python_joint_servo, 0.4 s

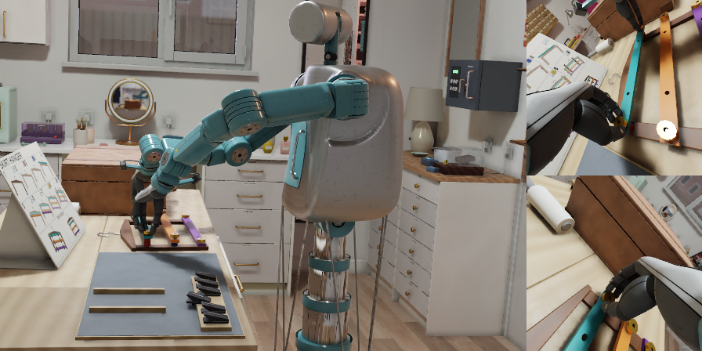R joints 48 3 -30 56 -14 -102 97, 567 -245 61, 0 0 -100, 17 -99 0, 16, tips 15 32 124, 24 63 125, 6 62 125. L joints 88 23 -121 80 66 -23 35, 539 74 62, 0 1 -100, -73 68 0, 16, tips 15 -32 124, 24 -63 125, 5 -62 125. Torso joints 410. Base. Camera 559 2048 530, -16 -97 -15, -99 16 5
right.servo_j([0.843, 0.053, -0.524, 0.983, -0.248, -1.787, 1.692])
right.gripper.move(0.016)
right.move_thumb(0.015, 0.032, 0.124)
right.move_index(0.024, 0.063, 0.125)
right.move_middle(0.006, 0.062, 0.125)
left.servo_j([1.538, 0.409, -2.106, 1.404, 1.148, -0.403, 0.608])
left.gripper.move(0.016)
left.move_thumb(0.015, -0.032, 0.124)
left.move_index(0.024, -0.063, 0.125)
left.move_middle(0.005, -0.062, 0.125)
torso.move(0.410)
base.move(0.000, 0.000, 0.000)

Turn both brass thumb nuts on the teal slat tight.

right.servo_j([0.754, 0.173, -0.601, 1.210, -0.158, -1.698, 1.479])
right.gripper.move(0.020)
right.move_thumb(0.015, 0.029, 0.124)
right.move_index(0.024, 0.066, 0.125)
right.move_middle(0.006, 0.065, 0.125)
left.servo_j([1.430, 0.425, -1.945, 1.481, 0.770, -0.685, 1.099])
left.gripper.move(0.019)
left.move_thumb(0.014, -0.030, 0.124)
left.move_index(0.024, -0.066, 0.125)
left.move_middle(0.005, -0.063, 0.125)
